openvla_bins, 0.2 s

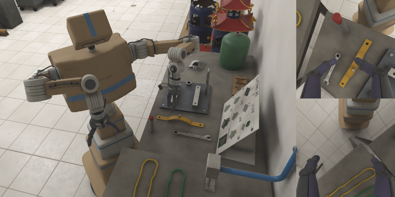R -207 183 1132, 5 75 65, 87 -36 35, 126, tips 0 -74 146, 0 74 147. L 124 51 1341, -11 89 44, -22 -45 87, 43, tips 0 30 146, 0 -30 147. Base. Camera 1066, -6 -75 -65

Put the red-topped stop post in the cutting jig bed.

128 128 128 128 128 128 255 128 128 128 128 128 128 97 131 106 145 166 138 88 128 128 128 128 128 128 128 128 128
